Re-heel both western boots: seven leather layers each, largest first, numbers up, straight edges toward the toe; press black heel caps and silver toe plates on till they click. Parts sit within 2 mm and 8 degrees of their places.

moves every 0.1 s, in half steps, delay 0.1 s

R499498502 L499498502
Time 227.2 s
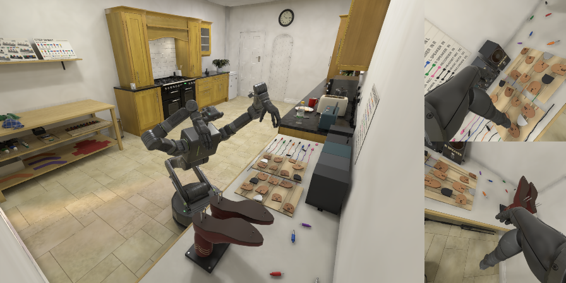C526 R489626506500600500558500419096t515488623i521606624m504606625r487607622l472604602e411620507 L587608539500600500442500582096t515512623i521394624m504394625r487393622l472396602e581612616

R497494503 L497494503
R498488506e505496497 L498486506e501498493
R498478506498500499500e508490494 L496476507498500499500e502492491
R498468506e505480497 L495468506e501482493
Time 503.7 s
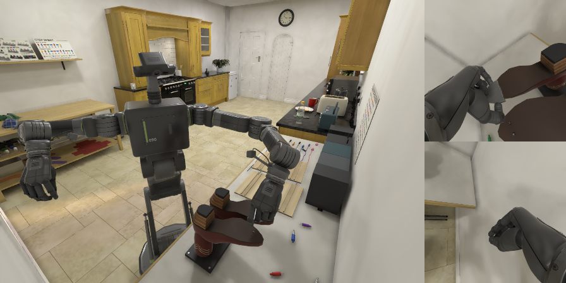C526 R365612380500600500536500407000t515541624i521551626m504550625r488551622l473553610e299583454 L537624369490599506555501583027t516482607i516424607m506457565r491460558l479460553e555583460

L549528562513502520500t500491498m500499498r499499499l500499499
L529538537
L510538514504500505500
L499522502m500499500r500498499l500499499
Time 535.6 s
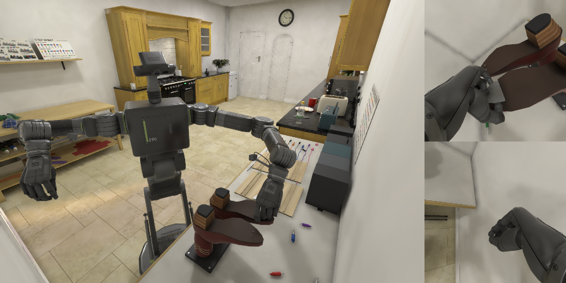C526 R365612380500600500536500407000t515541624i521551626m504550625r488551622l473553610e299582454 L544635380499600500554500584028t516482609i515421612m506456573r490460565l479461558e562589476

L502488504t501494499i502510497m500500497r500500497l501500497
L502468504i502511497m500500497r500500497
L506454502505502510500m500500497l500500498
L509460496517504525500t500494498i501508498m500500497r500500497l500500498
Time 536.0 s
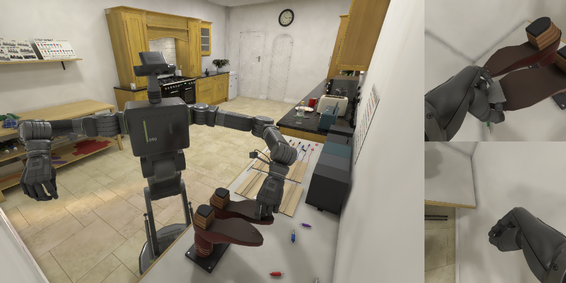C526 R365612380500600500536500407000t515541624i521551626m504550625r488551622l473553610e299582454 L545631380499600501554500584027t516481610i516423611m506456569r490460561l479461555e562588476

L509488494521504530500t500493498m500500497l500500498
L504522493513502520500m500500497r500499497l500499498
L504536498505502510500
L502520501m500499497l500499499
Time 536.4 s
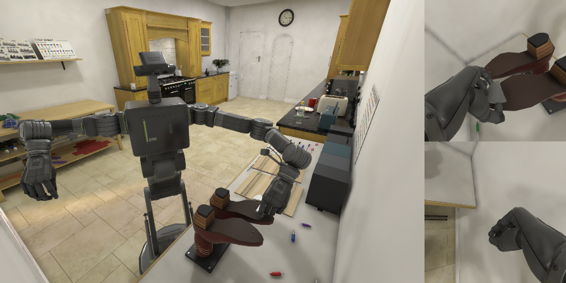C526 R365612380500600500536500407000t515541624i521551626m504550625r488551622l473553610e299582454 L545631380482598512556500583027t516482609i516423611m506456565r491460558l479460552e559589469

L501504503500500500500r499499499l500499499
hold
hold
Lr500499499l500499499
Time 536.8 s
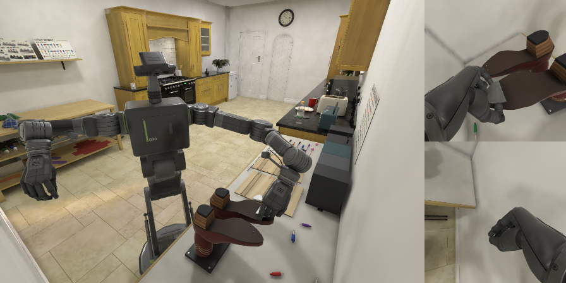C526 R365612380500600500536500407000t515541624i521551626m504550625r488551622l473553610e299582454 L545633380481598512556500583027t516482609i516423611m506455563r490459557l478459551e558590468

L503500502500498500500
L506502502501496498500
L506504502
L503504502501498498500
L502504501
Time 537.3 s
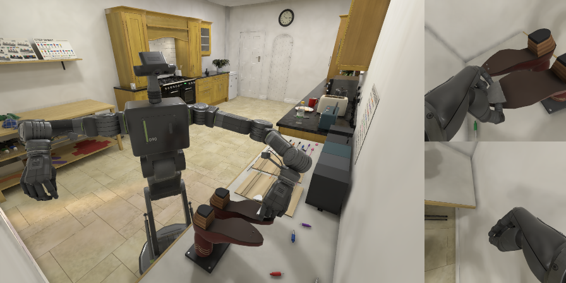C526 R365612380500600500536500407000t515541624i521551626m504550625r488551622l473553610e299582454 L546633380482598512555500584027t516482609i516423611m506455563r490458556l478458551e558590468

hold
L500502500
L499504502
L501504503
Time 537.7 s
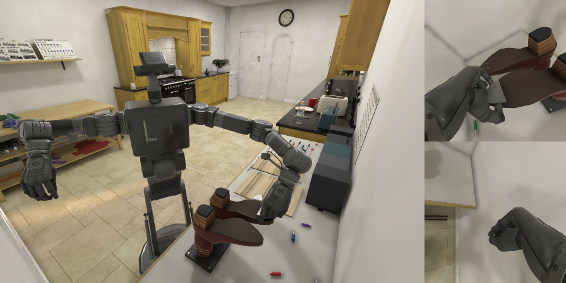C526 R365612380500600500536500407000t515541624i521551626m504550625r488551622l473553610e299582454 L546634380482598513555499584027t516482609i516423611m506455563r490458556l478458551e558590468

L502502501
L502502501
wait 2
L502496501
L501490503
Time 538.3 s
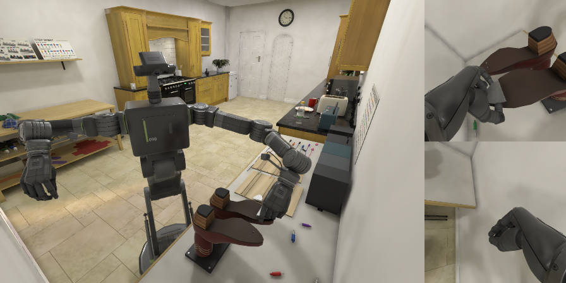C526 R365612380500600500536500407000t515541624i521551626m504550625r488551622l473553610e299582454 L546635380482598512555499584027t516482609i516424611m506455563r490458556l478458551e558591468

L502490501499500502500
hold
hold
hold
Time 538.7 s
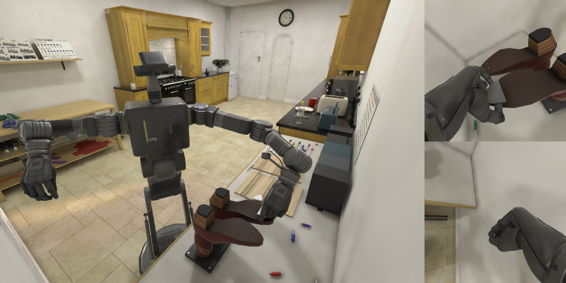C526 R365612380500600500536500407000t515541624i521551626m504550625r488551622l473553610e299582454 L547634380482598512555500584027t516482609i516424611m506455563r490458556l478458551e559590468

Lt501492498r500499500
L499500502501500498500
hold
L500502500
L500502500
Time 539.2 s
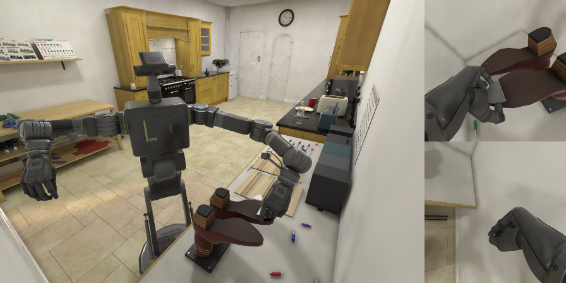C526 R365612380500600500536500407000t515541624i521551626m504550625r488551622l473553610e299582454 L546634380482598513555499584027t516481609i516423611m506455563r490457556l478458551e558590468

L500504500
L499504502
hold
L501502503
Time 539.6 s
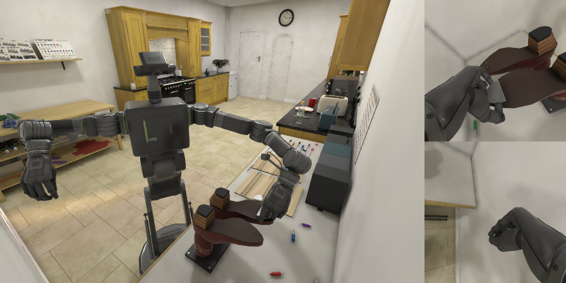C526 R365612380500600500536500407000t515541624i521551626m504550625r488551622l473553610e299582454 L546635380482598512555499584027t516481609i516423611m506455563r490457556l478458551e558591468

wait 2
L500504500t502488497i502512496
Lt502486496i502514495
L501506503
hold
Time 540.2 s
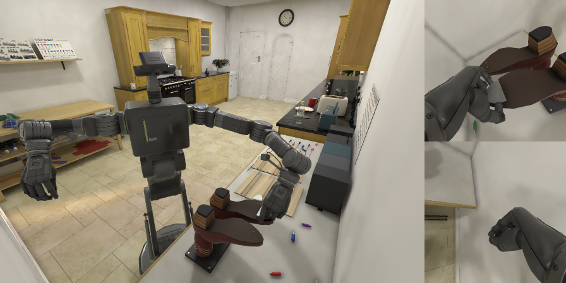C526 R365612380500600500536500407000t515541624i521551626m504550625r488551622l473553610e299582454 L546635380482598512555499584027t517481609i516424610m506455563r490457556l478458551e558591468

L501506503t501486496
hold
hold
L501502503
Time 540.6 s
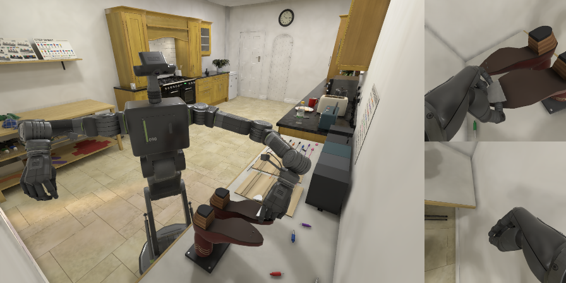C526 R365612380500600500536500407000t515541624i521551626m504550625r488551622l473553610e299582454 L546635380482598512555500584026t517481608i516424609m506455563r490457556l478458551e558591468

hold
hold
L501500503
L501500506
L502500504
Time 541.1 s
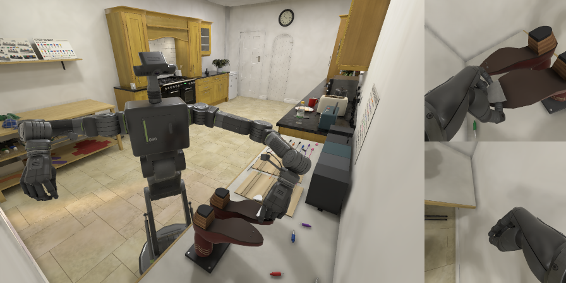C526 R365612380500600500536500407000t515541624i521551626m504550625r488551622l473553610e299582454 L546635380482598512555499584026t517481608i516424609m506455563r490457556l478458551e558591468

L504500500
L504500498
L501504498
L500504500
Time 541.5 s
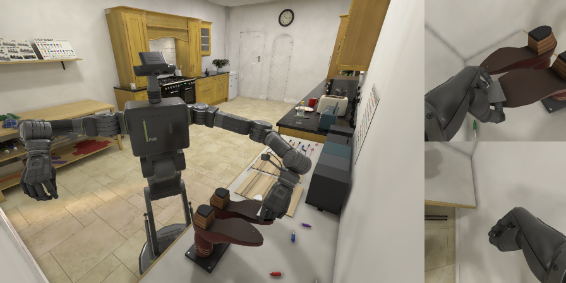C526 R365612380500600500536500407000t515541624i521551626m504550625r488551622l473553610e299582454 L546635380482598513555499584026t517481608i516424609m506455563r490457556l478458551e558591468

L500506500
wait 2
L499502497
L498502496
hold
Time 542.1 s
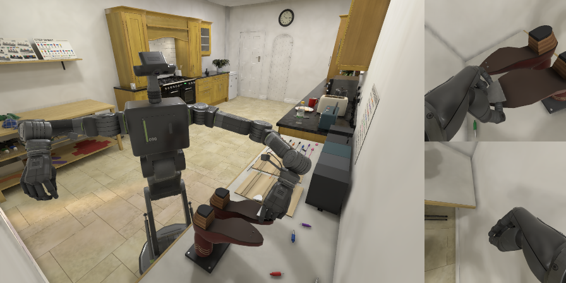C526 R365612381500600500536500407000t515541624i521551626m504550625r488551622l473553610e299582454 L546635380482598512555499584026t517481608i516424609m506455563r490457556l478458551e558591468

L497500498
L496500500
L496498500
L494496501
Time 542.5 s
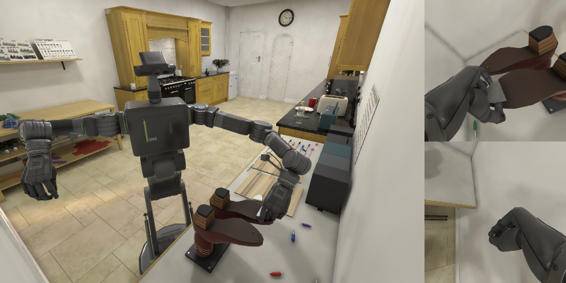C526 R365612380500600500536500407000t515541624i521551626m504550625r488551622l473553610e299582454 L546635379482598512554499584026t517481608i516424609m506455563r490457556l478458551e558591468

L494498501
L496502500
L497504501
L499506502
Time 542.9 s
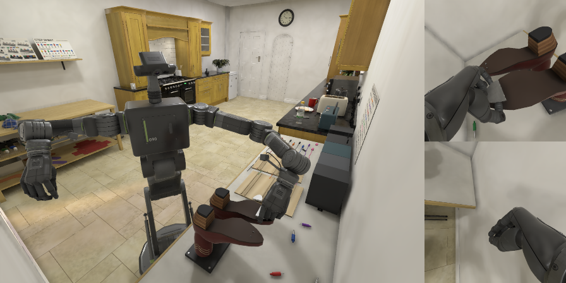C526 R365612380500600500536500407000t515541624i521551626m504550625r488551622l473553610e299582454 L545635379482598512555499584026t517481608i516424609m506455563r490457556l478458551e558591468

L499506502
L499508502
hold
hold
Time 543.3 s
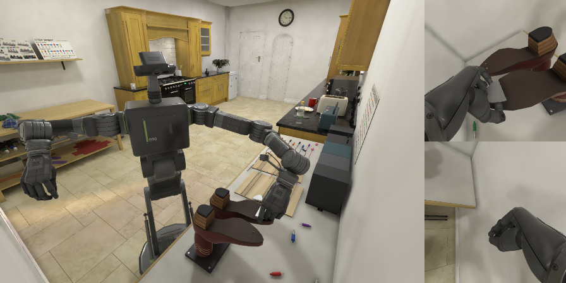C526 R365612381500600500536500407000t515541624i521551626m504550625r488551622l473553610e299582454 L545635379482598512554500584026t517481608i516424609m506455563r490457556l478458551e558591468

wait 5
L499504502
hold
L499502502
L501502503
